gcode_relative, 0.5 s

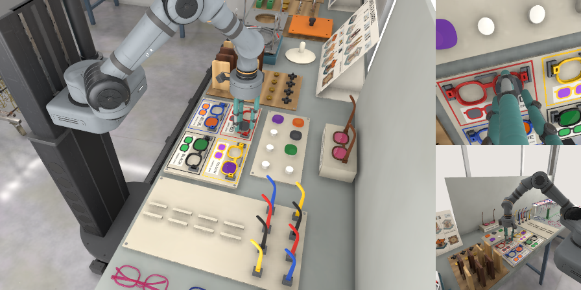R 507 149 31, 1 0 -100, 50 -87 0, 45. Camera 657 -666 768, -20 67 -72, 96 28 0

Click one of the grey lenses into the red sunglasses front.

G91 G1 X0.9 Y0.2 Z-5.2 A0.0 B0.0 C0.0 S51.1
